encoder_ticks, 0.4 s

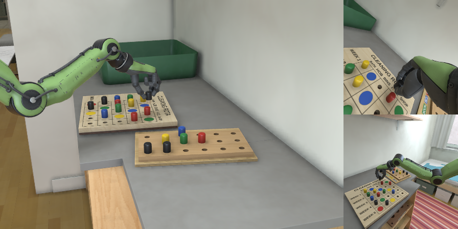R joints 34 13 80 -66 14, 692 -296 898, 21 -7 -98, 93 -28 22, 15, tips 15 31 124, 24 60 125, 6 61 125, -10 43 56. Torso joints 680. Base. Camera -211 -1211 1299, 70 63 -35, 66 -75 -1
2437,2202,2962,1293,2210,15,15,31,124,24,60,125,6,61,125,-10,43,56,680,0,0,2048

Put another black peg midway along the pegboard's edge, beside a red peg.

2447,2160,2896,1361,2166,0,17,40,122,23,55,124,6,59,124,-10,43,56,680,0,0,2048
